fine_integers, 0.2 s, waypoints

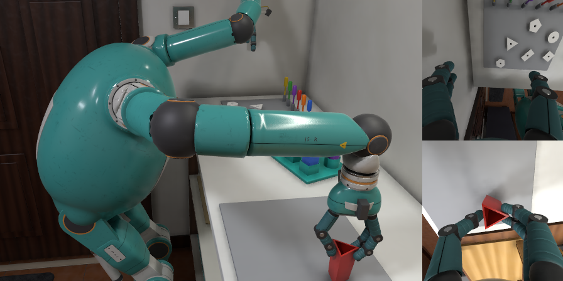R 441 -569 935, 0 0 -100, 99 -13 0, 28, tips 0 -23 146, 12 22 147, -12 23 147. L 475 417 1109, 0 0 -100, 0 -100 0, 126, tips 0 75 145, 12 -74 147, -12 -74 147. Base. Camera 113 -1094 1434, 13 89 -44, 99 -14 1
44090,-56937,93524,-23555,-20764,-53,2844,0,-2301,14573,1152,2245,14656,-1151,2260,14670,47515,41702,110901,-31414,-4,20,12610,0,7515,14544,1151,-7409,14653,-1151,-7409,14653,0,0,0

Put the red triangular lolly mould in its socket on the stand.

44083,-56783,94289,-23554,-20766,-54,2410,0,-2267,14483,1151,1615,14673,-1151,2118,14677,47517,41702,110900,-31414,-4,20,12610,0,7515,14544,1152,-7409,14653,-1151,-7409,14653,-17,3,-1
